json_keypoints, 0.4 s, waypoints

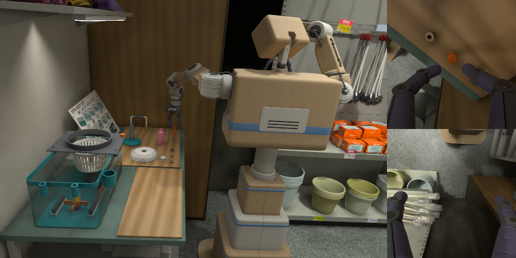R 390 -120 474, 0 0 -100, 0 100 0, 126, tips 0 -74 146, 0 74 147. L 488 431 79, 0 -1 -100, 71 70 -1, 30, tips 0 24 146, 0 -23 147. Base. Camera -1134 435 711, 93 -7 -37, -5 -100 7
{"right": {"points": [390.6, -119.3, 594.0, 390.3, -192.6, 474.2, 390.3, -46.5, 473.8], "thumb": [0.0, -74.4, 146.1], "index": [0.0, 73.6, 146.7]}, "left": {"points": [488.6, 431.5, 199.1, 506.1, 448.4, 78.9, 470.5, 413.0, 79.2], "thumb": [0.0, 23.9, 145.7], "index": [0.0, -22.9, 146.5]}, "base": [0.0, 0.0, 0.000]}

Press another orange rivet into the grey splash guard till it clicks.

{"right": {"points": [390.1, -118.8, 593.9, 389.9, -192.1, 474.0, 389.9, -46.0, 473.7]}, "left": {"points": [486.5, 433.6, 199.1, 504.0, 450.7, 78.9, 468.8, 414.9, 79.2], "thumb": [0.0, 24.0, 145.7], "index": [0.0, -23.3, 146.5]}, "base": [0.2, -0.2, 0.000]}
